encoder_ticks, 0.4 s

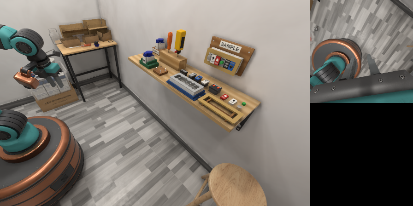R joints 9 -26 133 7 70 109, 390 -29 858, 7 10 -99, 87 -50 1, 33. Base. Camera 610 -776 1290, 31 67 -67, 92 -39 4
2152,1753,3558,2122,2849,3285,33,0,0,2048

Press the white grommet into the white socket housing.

2111,1890,3599,2034,2704,3357,33,0,0,2048
